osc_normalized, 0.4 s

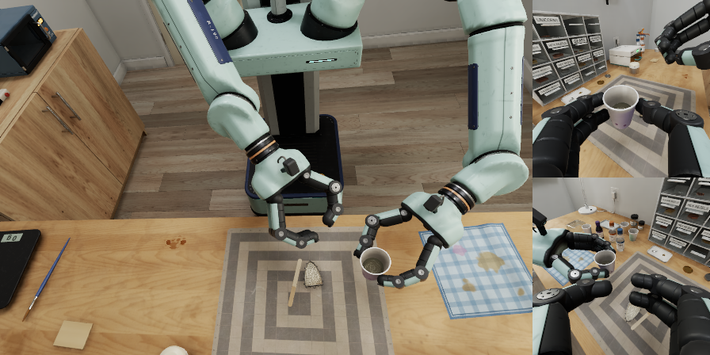R 788 102 193, 59 54 -60, 64 -77 -7, 25, tips 0 -25 159, 15 23 160, -15 23 160. L 830 203 137, 53 -78 -34, -83 -56 0, 41, tips 0 33 176, 15 -32 178, -15 -30 178. Camera 1044 85 744, -57 -14 -81, -5 99 -14

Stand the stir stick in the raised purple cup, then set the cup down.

[-0.106, -0.116, -0.197, -0.066, 0.098, -0.349, 0.67, 0.000, 0.000, 0.000, 0.000, 0.000, 0.000, 0.000, 0.000, 0.000, -0.001, 0.004, 0.001, 0.000, 0.000, 0.000, 0.50, 0.000, 0.000, 0.000, 0.000, 0.000, 0.000, 0.000, 0.000, 0.000]
